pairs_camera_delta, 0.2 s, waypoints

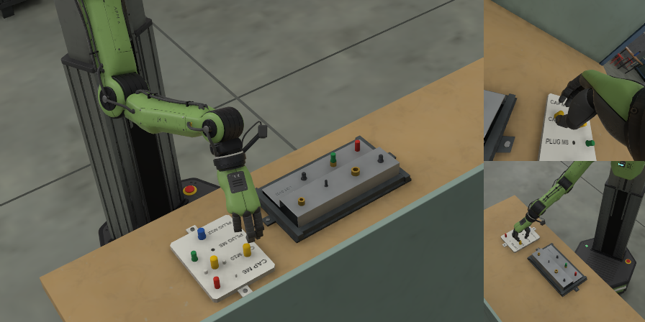R 18 136 1652, 9 74 66, 24 63 -74, 26, tips 14 26 124, 24 68 125, 6 68 125, -10 40 66. Base. Camera 1271, -8 -75 -66

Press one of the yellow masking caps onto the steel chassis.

position x=-10 y=+15 z=-2 rotation rx=+0.1 ry=+1.1 rz=+1.0 grip=-1 thumb thumb_x=+0 thumb_y=+0 thumb_z=+0 index index_x=+0 index_y=+0 index_z=+0 middle middle_x=+0 middle_y=+0 middle_z=+0 ring ring_x=+0 ring_y=+0 ring_z=+0 | base forward=+0 left=+0 turn_left=+0.0
